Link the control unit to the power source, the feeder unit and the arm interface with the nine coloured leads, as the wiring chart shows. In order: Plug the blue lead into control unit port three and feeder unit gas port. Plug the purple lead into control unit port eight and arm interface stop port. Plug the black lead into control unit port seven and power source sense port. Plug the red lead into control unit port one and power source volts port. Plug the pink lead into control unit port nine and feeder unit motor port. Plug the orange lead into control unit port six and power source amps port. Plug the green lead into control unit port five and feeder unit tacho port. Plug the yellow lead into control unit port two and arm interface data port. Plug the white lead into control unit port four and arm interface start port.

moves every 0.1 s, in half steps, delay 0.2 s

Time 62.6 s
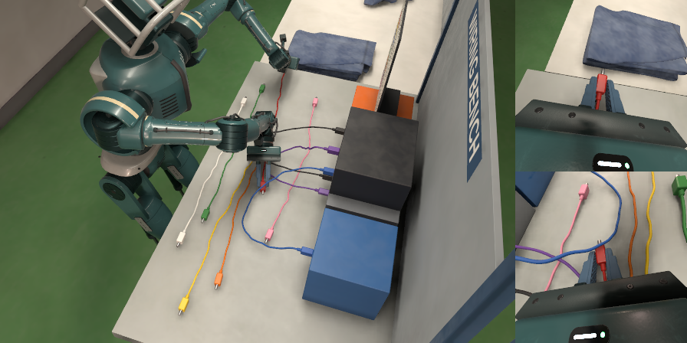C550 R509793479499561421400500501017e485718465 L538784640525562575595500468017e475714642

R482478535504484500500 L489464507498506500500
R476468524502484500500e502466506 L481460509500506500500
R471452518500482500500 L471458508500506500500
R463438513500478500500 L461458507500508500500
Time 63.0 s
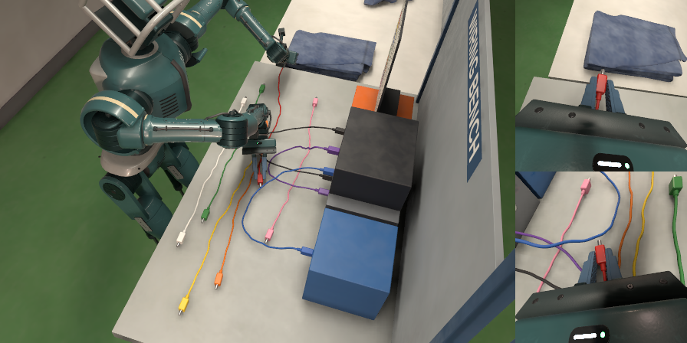C550 R505789486507564423400500490017e485713467 L535777641528562573593500464017e467714645

R449436511500476500500 L453460507500510500500e423510517
R441438508498476500500e494440498 L450462503502512500500
R445442506498476502500e489428509 L460462501502514500500
R458442505498474502500e488432505 L478464502500514500500
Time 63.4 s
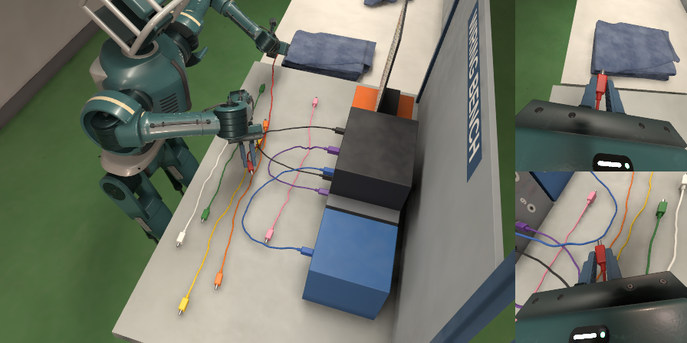C550 R497777489520564426403501475017e485705465 L527769642533562571591500458017e456714648

R475440510500470500500e481428509 L506464500500516500500
R493440516500468500500e477428508 L532462498500520500500
R508446523498464500500e480442505 L554464502500522502500
R524450526500462500500 L572466503500526500500
